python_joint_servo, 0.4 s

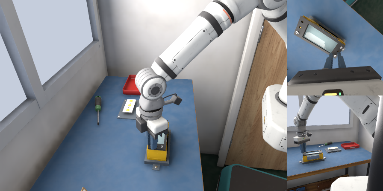R joints -43 45 86 0 50 168, 511 417 883, 0 -1 -100, -82 57 0, 15. Torso joints 493. Camera 318 852 1371, 38 -76 -54, -90 -43 -3
arm.servo_j([-0.748, 0.788, 1.494, -0.004, 0.867, 2.927])
arm.gripper.move(0.015)
torso.move(0.493)

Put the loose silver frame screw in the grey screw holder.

arm.servo_j([-0.748, 0.789, 1.493, -0.004, 0.867, 2.918])
arm.gripper.move(0.000)
